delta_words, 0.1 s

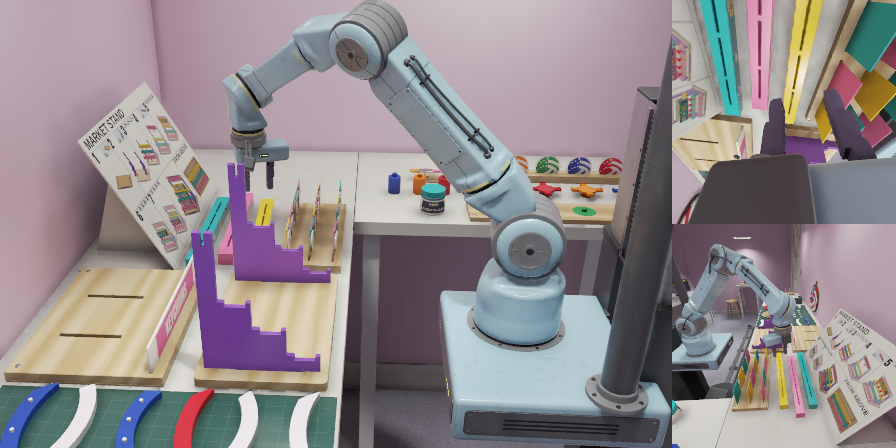R -173 547 1314, -4 100 4, 95 2 32, 36. Base. Camera 1498, 0 44 90, 100 0 0

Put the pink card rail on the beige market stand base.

R left 21 down 4 away 21 tipnear 1 cw 9 B500500500
